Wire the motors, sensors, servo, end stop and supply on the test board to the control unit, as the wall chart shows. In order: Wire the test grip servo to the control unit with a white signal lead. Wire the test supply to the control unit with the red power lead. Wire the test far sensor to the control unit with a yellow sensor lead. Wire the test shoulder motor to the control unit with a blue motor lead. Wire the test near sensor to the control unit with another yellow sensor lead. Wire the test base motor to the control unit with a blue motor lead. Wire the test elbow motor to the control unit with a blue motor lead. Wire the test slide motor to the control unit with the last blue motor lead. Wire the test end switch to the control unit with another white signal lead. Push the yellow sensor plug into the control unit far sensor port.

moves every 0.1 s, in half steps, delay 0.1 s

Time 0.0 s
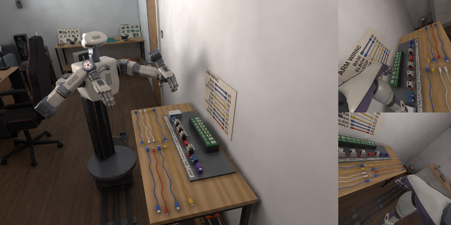C528 R406635543500600500572500430096t515488623i521606624m504606625r487607622l472604602e328632524 L491635589500600500428500570096t515512623i521394624m504394625r487393622l472396602e486640669

hold
B502499502
B505496507
B511493514
B517489521
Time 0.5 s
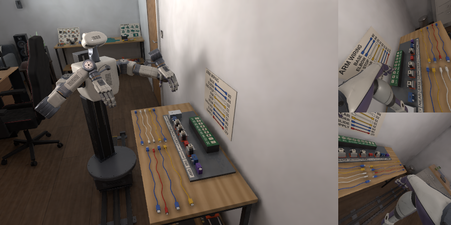C528 R408635542500600500573500431096t515488623i521606624m504606625r487607622l472604602e329632523 L492635590500600500427500569096t515512623i521394624m504394625r487393622l472396602e486640669

B522484528
B527481535
B532477541
B536472546
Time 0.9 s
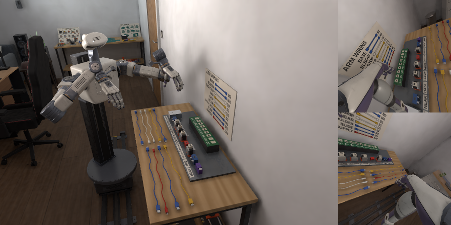C528 R421635535500600500579500438096t515488623i521606624m504606625r487607622l472604602e343632511 L501635590500600500421500562096t515512623i521394624m504394625r487393622l472396602e487640669

B539467551
B541462556
B543457560
B545453563
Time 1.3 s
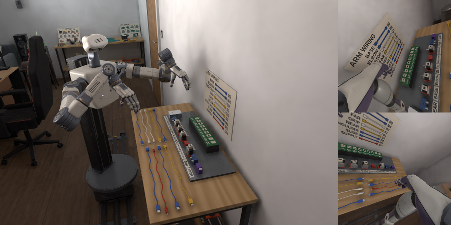C528 R444635525500600500588500452096t515488623i521606624m504606625r487607622l472604602e369632489 L514635592500600500412500548096t515512623i521394624m504394625r487393622l472396602e488640667

B543449564
B541445566
B541441568
B538439568
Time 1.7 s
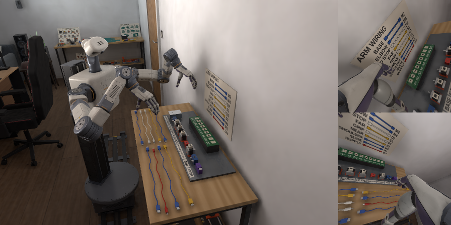C528 R469635514500600500595500470096t515488623i521606624m504606625r487607622l472604602e403632465 L524635594500600500404500530096t515512623i521394624m504394625r487393622l472396602e484641663

B533439567
B529438566
B525439564
B521442560
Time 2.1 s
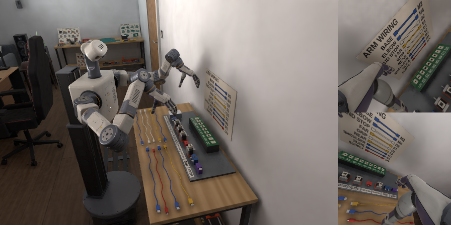C528 R490635506500600500600500490096t515488623i521606624m504606625r487607622l472604602e437632445 L528636595500600500400500510096t515512623i521394624m504394625r487393622l472396602e475641655

B517445558
B513449553
B510454548
B507459543
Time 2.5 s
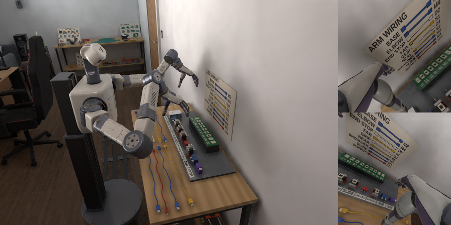C528 R504635503500600500600500507096t515488623i521606624m504606625r487607622l472604602e464632433 L526636597500600500400500493096t515512623i521394624m504394625r487393622l472396602e464640647

B504464537
B503471531
B502477525
B501484517
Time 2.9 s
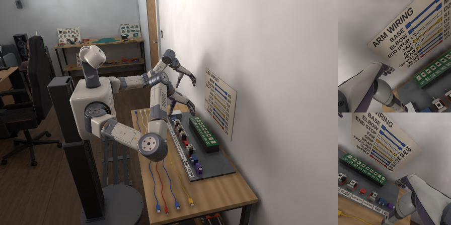C528 R511635502500600500598500518096t515488623i521606624m504606625r487607622l472604602e480632428 L522635598500600500402500482096t515512623i521394624m504394625r487393622l472396602e455640640

B500491509
hold
hold
hold
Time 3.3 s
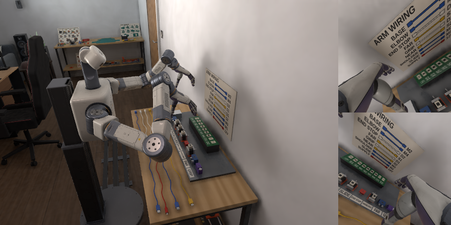C528 R512635502500600500598500520096t515488623i521606624m504606625r487607622l472604602e484632427 L521635598500600500402500479096t515512623i521394624m504394625r487393622l472396602e452640638

hold
hold
hold
hold
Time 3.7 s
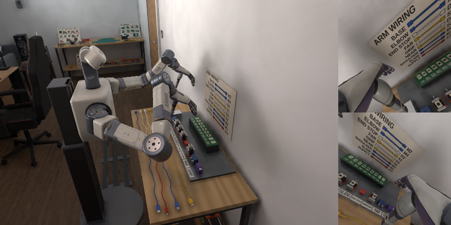C528 R512635502500600500598500520096t515488623i521606624m504606625r487607622l472604602e484632427 L521636598500600500402500479096t515512623i521394624m504394625r487393622l472396602e453640638

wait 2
R500498500 L500498500
R500490500e500490500 L500490500e500490500
R500478500e500478500 L500478500e500478500
R500468500e500468500 L500468500e500468500
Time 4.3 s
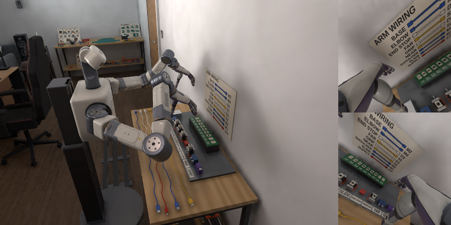C528 R512635502500600500598500520096t515488623i521606624m504606625r487607622l472604602e484631427 L521635598500600500402500479096t515512623i521394624m504394625r487393622l472396602e453640638

R500462500e500462500 L498462499e500462500
R500454500e502456501 L500454500e500456500
R500444500e503450503 L500444500e503448497
R500446500e501450503 L500444500e503448499
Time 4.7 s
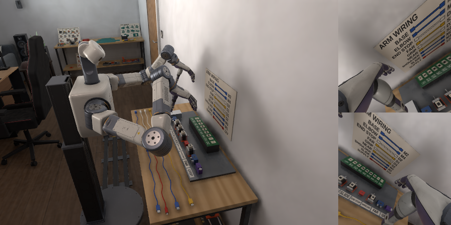C528 R512627502500600500598500520096t515488623i521606624m504606625r487607622l472604602e484623427 L521627598500600500402500479096t515512623i521394624m504394625r487393622l472396602e453632638

R500452500e500452500 L500450500e501452498
R500454500e500452500 L500454500e500454500
R500456500e500454500 L500458500e500456500
R500458500e500458500 L500460500e500458500
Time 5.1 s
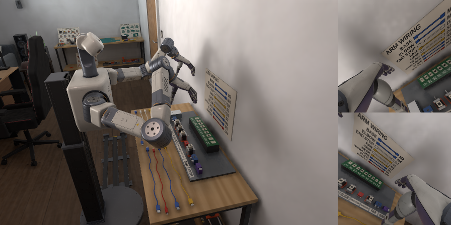C528 R512617502500600500598500520096t515488623i521606624m504606625r487607622l472604602e484614427 L521617598500600500402500479096t515512623i521394624m504394625r487393622l472396602e453622638

R500460500e500460500 L500460500e500460500
R500460500e500460500 L500460500e500460500
R500460500e500460500 L500460500e500460500
R500460500e500460500 L500460500e500458500
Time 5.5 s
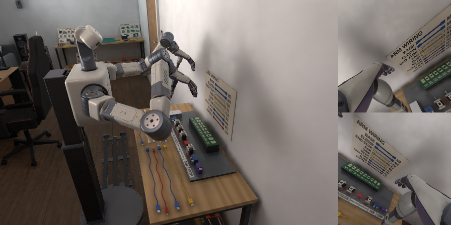C528 R512608502500600500598500520096t515488623i521606624m504606625r487607622l472604602e484605427 L521609598500600500402500479096t515512623i521394624m504394625r487393622l472396602e453614638

R500458500e500458500 L500458500e500458500
R500460500e500458500 L500460500e500458500
R500460500e500460500 L500460500e500460500
R500460500e500460500 L500460500e500460500
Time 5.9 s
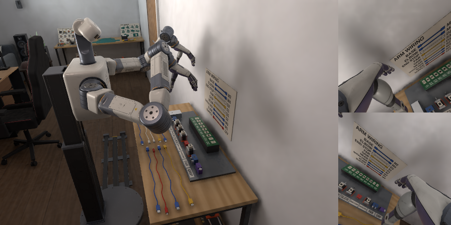C528 R512600502500600500598500520096t515488623i521606624m504606625r487607622l472604602e484597427 L521600598500600500402500479096t515512623i521394624m504394625r487393622l472396602e453606638

R500458500e500460500 L500460500e500460500
R500460500e500460500 L500460500e500460500
R500462500e500462500 L500462500e500462500
R500464500e500462500 L500462500e500462500
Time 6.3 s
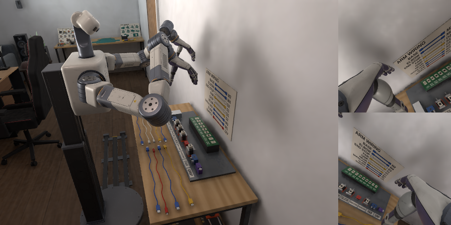C528 R512592502500600500598500520096t515488623i521606624m504606625r487607622l472604602e484589427 L521592598500600500402500479096t515512623i521394624m504394625r487393622l472396602e453598638

R500464500e500462500 L500464500e500462500
R500462500e500462500 L500462500e500462500
R500460500e500462500 L500462500e500462500
R500462500e500462500 L500462500e500462500
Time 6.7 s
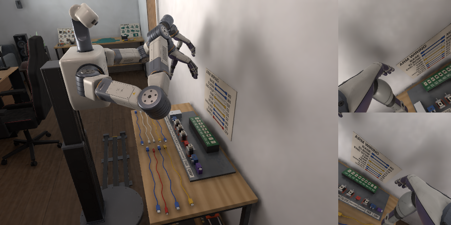C528 R512585502500600500598500520096t515488623i521606624m504606625r487607622l472604602e484582427 L521585598500600500402500479096t515512623i521394624m504394625r487393622l472396602e453590638

R500464500e500462500 L500464500e500462500
R500466500e500464500 L500464500e500464500
R500464500e500464500 L500464500e500464500
R500464500e500464500 L500466500e500464500
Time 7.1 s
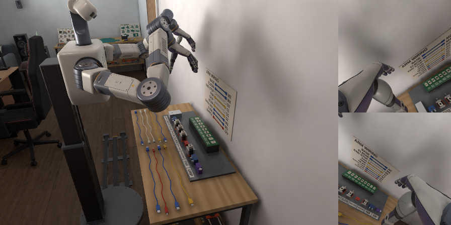C528 R512577502500600500598500520096t515488623i521606624m504606625r487607622l472604602e484574427 L521578598500600500402500479096t515512623i521394624m504394625r487393622l472396602e453583638

R500470500e499468497 L500470500e498468499
R500480500e497474497 L500480500e496476501
hold
R500498500 L500498500
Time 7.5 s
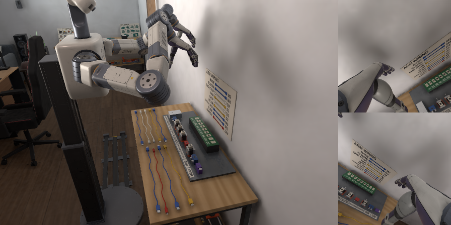C528 R512571502500600500598500520096t515488623i521606624m504606625r487607622l472604602e484568427 L521572598500600500402500480096t515512623i521394624m504394625r487393622l472396602e453577638

hold
hold
hold
hold
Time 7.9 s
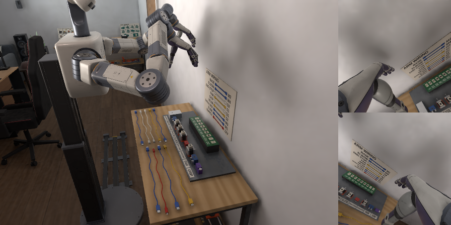C528 R512571502500600500598500520096t515488623i521606624m504606625r487607622l472604602e484568427 L521572598500600500402500479096t515512623i521394624m504394625r487393622l472396602e452577638

hold
Li498500500m500512501r500507501l500501500
Li496500500m500543488r500533498l502518507
Li495500500m501558464r502561474l505549500
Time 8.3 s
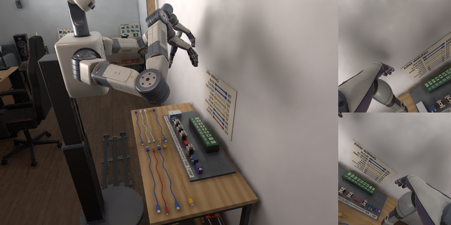C528 R512571502500600500598500520096t515488623i521606624m504606625r487607622l472604602e484567427 L521571598500600500402500479096t515512623i520394624m504403626r487399622l472398603e452576638

Lm502542455r502553453l507562474
Li498500500m502518467r504528453l505541454
Lr502506474l503514463
Lm500502493r500501492l500499483
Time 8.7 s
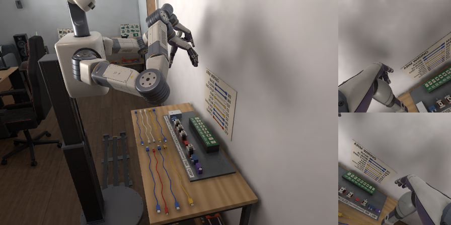C528 R512571502500600500598500520096t515488623i521606624m504606625r487607622l472604602e484567427 L521571598500600500402500479072t515512623i516395624m506456580r490460574l478462571e452576638

Lm500500496r500500495l501499493
hold
Ri498500500m500488501r500494501l500499500 Lr500500498l500500498
Ri496500500m500457488r500467498l502482507 Lr500500499
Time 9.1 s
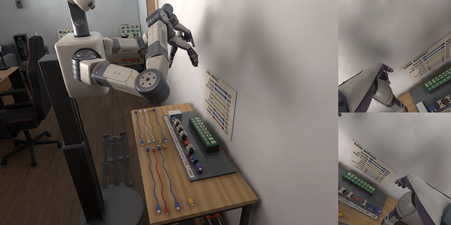C528 R512571502500600500598500520096t515488623i521606624m504606625r487606622l472604602e484567427 L521571598500600500402500479072t515512623i515394624m506456575r490460567l479461560e452576638

Ri495500500m502442464r502439474l505451500
Rm502458455r502446453l507438474
Ri498500500m502482467r504472453l505458452
Rl503486463
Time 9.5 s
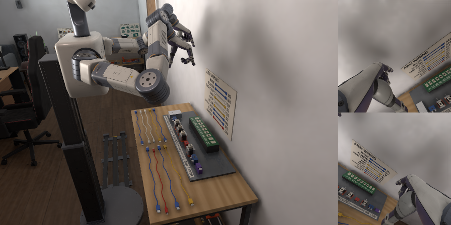C528 R512571502500600500598500520072t515488623i516604624m506546585r490542585l478542590e484567427 L521571598500600500402500479072t515512623i515394624m506456575r490460566l478461560e452576638

Rm500498493l500502483
Rm500500496l500501496
Rr500500498l500501497 L500502500
Rr500501496l501500498 L502518507504500499500
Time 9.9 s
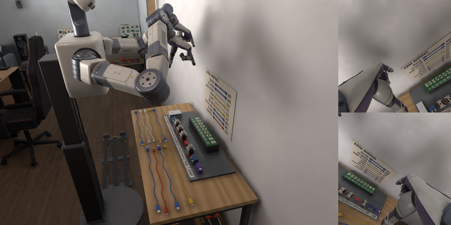C528 R512571502500600500598500520072t515488623i515606624m506543575r490539570l478539562e484567427 L521571598500600500402500479072t515512623i515394624m506456575r490460566l478461560e452576638

Rr500501497 L507550519509502497500e476520522
L507592531518506495500e458536535
L502630542525512493500e435548549
L486664546531520495500e413556557
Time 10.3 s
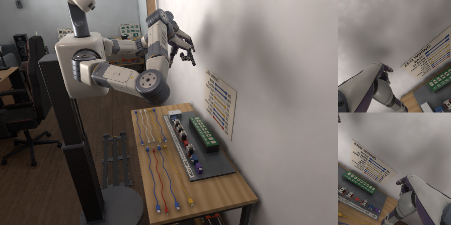C528 R512571502500600500598500520072t515488623i515606624m506544575r490540566l479539560e484568427 L523584603502600509402504482072t515512623i515394624m506456575r490460566l478461560e448580642

L460692540532530497500e396554560
L428706528533540502500e378546563
L395710516529548507500e372532556
L364698500522554511500e369516550
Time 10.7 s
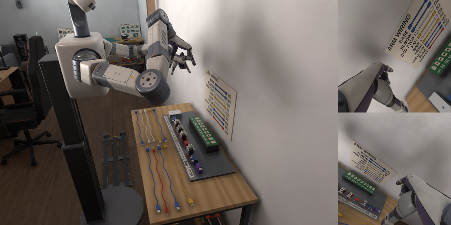C528 R512571502500600500598500520072t515488623i515606624m506544575r490540566l479539560e484568427 L513622611507595530400506506072t515512623i515394624m506456575r490460566l478461560e429591653

L343678485512554514500e376502541
L339644473505550516500e391488533
L350610470499544516500e411480525
L381572473496532513500
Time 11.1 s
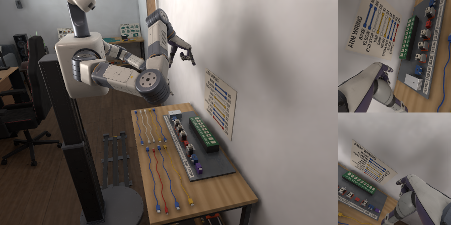C528 R512571502500600500598500520072t515488623i515606624m506544575r490540566l479539560e484568427 L483655608510593535409495540072t515512623i515394624m506456575r490460566l478461560e405592661

L422544482495520511500
L465518491
hold
hold
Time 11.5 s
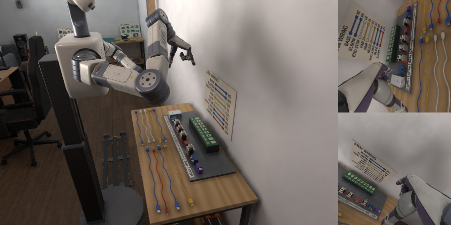C528 R512571502500600500598500520072t515488623i515606624m506544575r490540566l479539560e484568427 L469663604509594531415491551072t515512623i515394624m506456575r490460566l478461560e395589664

L502500501500500500500
hold
hold
R497504503501500503500
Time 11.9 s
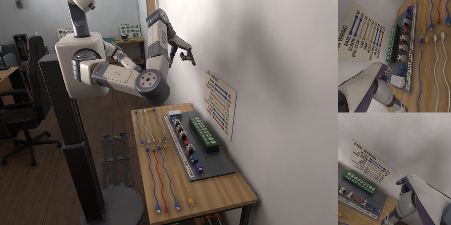C528 R512571502500600500598500520072t515488623i515606624m506544575r490540566l479539560e484568427 L469663604509595531415491552072t515512623i515394624m506456575r490460566l478461560e395589664

R495510511506500506500e497500495
R489518522513498512500e497502497
R482524530520500517500e494508492 L500500500
R474532538526500525500e492510491
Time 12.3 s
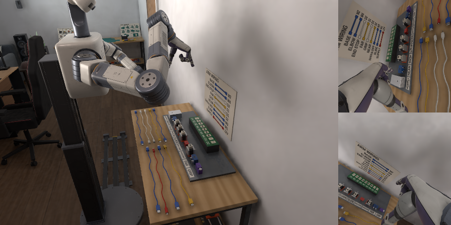C528 R510574505494600506598504521072t515488623i515606624m506544575r490540566l479539560e484568426 L469663604509595531415491551072t515512623i515394624m506456575r490460566l478461560e395589664

R465536546532502533500e490512486
R454536553538504541500e489514488
R446534561543510551500e488516486
R439530563546514560500e486520485
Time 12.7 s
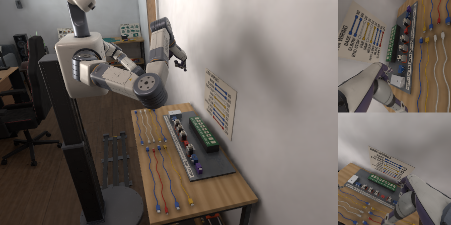C528 R502580516472592528595522522072t515488623i515606624m506544575r490540566l479539560e482570424 L469663604509595531415491551072t515512623i515394624m506456575r490460566l478461560e395589664

R432520565549520572500e484522485
R430508564549528584500e483522482
R435492561548534595500e480520477
R447480557547540607500e478520476
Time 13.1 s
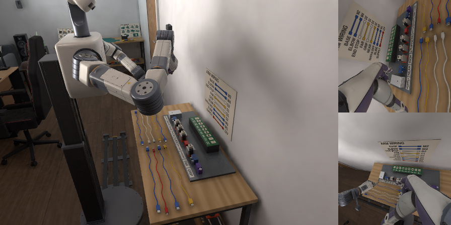C528 R487582530441554559577560522072t515488623i515606624m506544575r490540566l479539560e479574421 L469663604509595531415491551072t515512623i515394624m506456575r490460566l478461560e395589664

R465468552545546617500e475526478
R489462543541552624500e474526477
R515464534536554626500e474524477
R538474524533556630500e473524479
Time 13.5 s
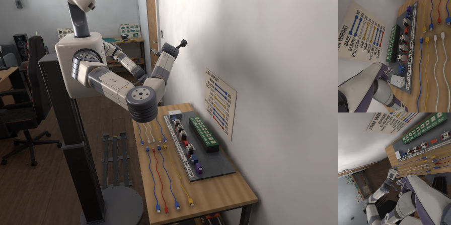C528 R482573540449485585520594528072t515488623i515606624m506544575r490540566l479539560e475579417 L469663604509595531415491551072t515512623i515394624m506456575r490460566l478461560e395589664

R560488515531556629500e472526481
R577508503527558628500e472526481
R587534489524560631500e472524483
R591560476522560630500e470522480
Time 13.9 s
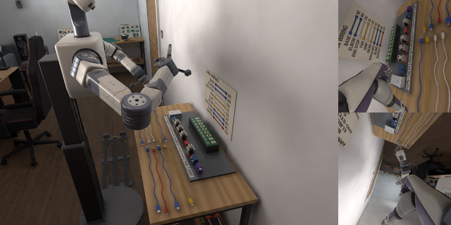C528 R496570543516451585457575551072t515488623i515606624m506544575r490540566l479539560e470583413 L469663604509595531415491551072t515512623i515394624m506456575r490460566l478461560e395589664

R591588463520562630500
R582614450518562625500
R565634439515564622500
R544648432513564615500
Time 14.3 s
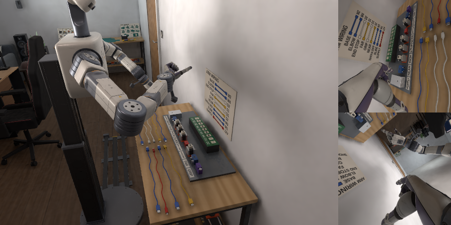C528 R516590534580486559443517581072t515488623i515606624m506544575r490540566l479539560e465587410 L469663604509595531415491551072t515512623i515394624m506456575r490460566l478461560e395589664

R523656425508564609500
R500656418506564602500e477506487
R480648416503562593500e479502487
R463640417499560584500e480504490
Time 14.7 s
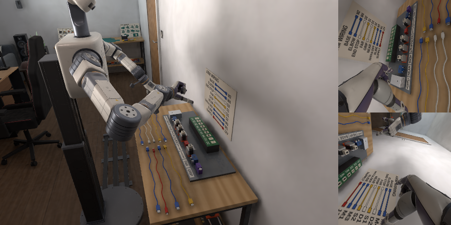C528 R520623518585549521485483597072t515488623i515606624m506544575r490540566l479539560e459589407 L469663604509595531415491551072t515512623i515394624m506456575r490460566l478461560e395589664

R451626422496558574500e482506490
R443610428493552565500
R439594433490548558500
R442578438491542550500
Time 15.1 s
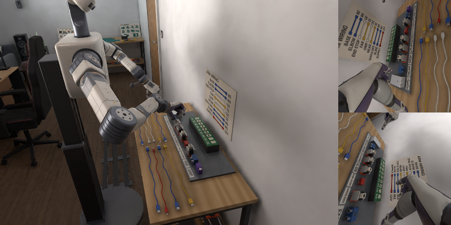C528 R509649501554584492530490595072t515488623i515606624m506544575r490540566l479539560e455590405 L469663604509595531415491551072t515512623i515394624m506456575r490460566l478461560e395589664

R447560448492534539500
R454546459492528531500
R465532470493520523500
R476520482493514515500
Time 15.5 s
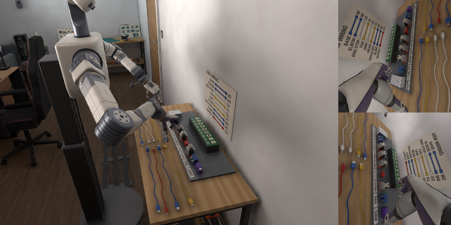C528 R498661490527594478551505586072t515488623i515606624m506544575r490540566l479539560e453591403 L469663604509595531415491551072t515512623i515394624m506456575r490460566l478461560e395589664

R488508492
R496502499
hold
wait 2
R501500503501504498500 L501502498503496499500
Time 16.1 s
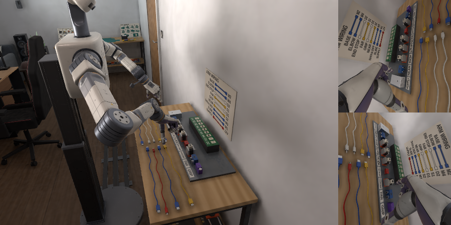C528 R496663489522594475555509583072t515488623i515606624m506544575r490540566l479539560e452592403 L469663604509595531415491551072t515512623i515394624m506456575r490460566l478461560e395589664

R502502507501510496500 L504502495503490497500
R501506511500520494500 L507506492504480493500
R502508515499528491500e513536525 L510506488505472491500
R503508518499534489500 L510508486505468489500
